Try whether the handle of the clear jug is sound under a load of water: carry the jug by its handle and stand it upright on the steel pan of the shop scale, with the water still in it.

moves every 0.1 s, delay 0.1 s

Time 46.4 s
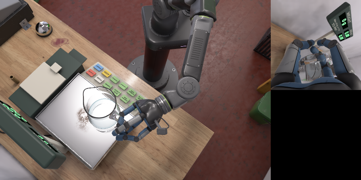C570 R481677280413515452451488586000t500484647i516500647m496494631r429486646e558665397

R450512500504505503500e484513480
R459520501503504503500e489513482
R476525500503503502500e495511487
R488522500502502500500e499507492
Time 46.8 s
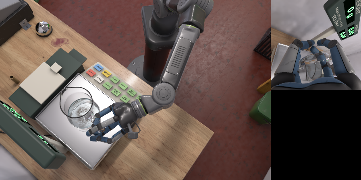C570 R464682280411514457456488589000t500484647i516500647m496494631r429486646e554669391

R497514500501501499500e500503497
R500508501500500498500
R501503501499500497500
R502503501498500497500
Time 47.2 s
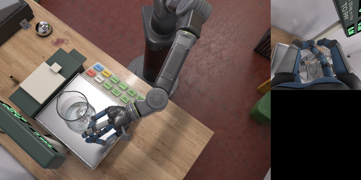C570 R462688279411516458456491590000t500484647i516500647m497493630r429488646e554670390

R502502500499500498500
R502502500500500499500r498510500
Rm504491492r496510499
R501501500501500500500m504492492r494510498
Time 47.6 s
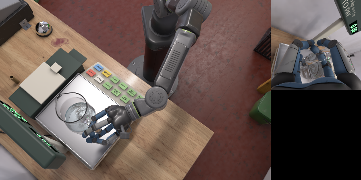C570 R462688280411518457456497590000t500484647i516500647m500491628r429493647e553669391

Rr495510499
Rm504493493r497510499
Rr501510500
Rt500490499i506500499m500505506r499505501
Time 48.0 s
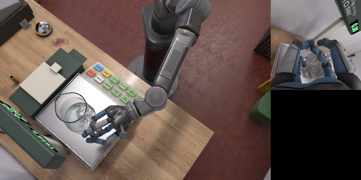C570 R462689280412518457456498590000t500483647i516500647m501490627r424498646e553669391

Rm500510509r499502502
Rt500478505i514500505m500511509r500500502
Rt500478504i514500504m502512508r499498501
Rt500477502i514500503m503512507r497496500
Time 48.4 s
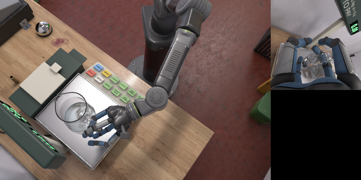C570 R463689279412518457456497590018t500466650i526500649m500500636r421499647e553669391

R499503500498500497500t500477500i514500502m501510506r495496499
Rt500477499i515500502m499505504r492498498
Rt500478497i514500501m499502503r493501498
Rt500484496i512500500m499500502r495503499
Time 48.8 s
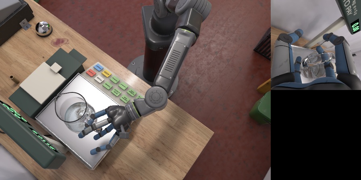C570 R462689280412520457456500590059t500436650i543500652m501511644r415495646e553669391

Ri511500499m499501502r497504499
Ri511500499m499501502r498503500
Ri511500498
Ri511500498
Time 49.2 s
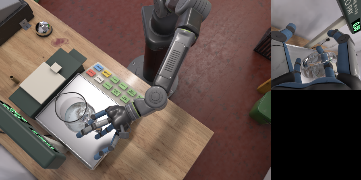C570 R462689279412520457456500590072t500424647i555500651m500512646r411499645e552669391

Ri511500498
R501500501i511500497
R506500507500500501500i510500497
R512499514500500502500e516493512
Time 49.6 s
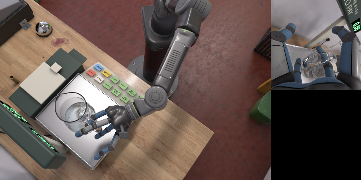C570 R462689280412520457456500590072t500424646i568500649m500512647r410500645e553669391

R521499522
R526499527501500501500i501500500
R532497532502501498500
R535494532503501494500
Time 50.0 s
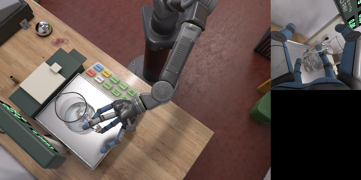C570 R470689287412518457456498590072t500424646i574500647m500512647r410500645e560663400

R535488529505501489500
R533484524507500484500
R530481519509500482500
R528480515510500481500
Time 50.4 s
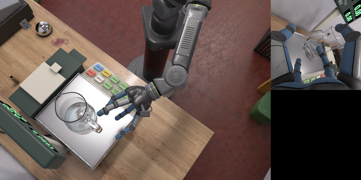C570 R480686296414530458456499590072t500424646i574500647m500512647r410500645e558656410

R525480513510500481500
R523482511509500482500
R518486509507500485500
R513491506505500490500
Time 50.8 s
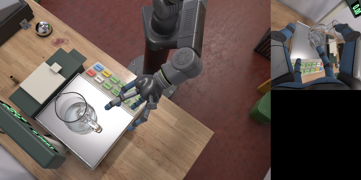C570 R490680301424553463455499589072t500424646i574500647m500512647r410500645e552653415

R507495503503500494500
hold
hold
hold
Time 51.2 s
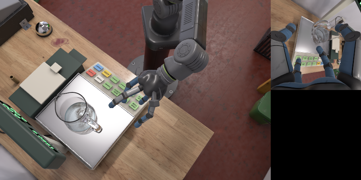C570 R494678303430562465455499589072t500424646i574500647m500512647r410500645e551653414

hold
hold
hold
hold
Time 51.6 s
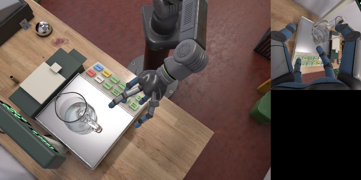C570 R494678303429562465455499589072t500424646i574500647m500512647r410500645e551653414

hold
hold
hold
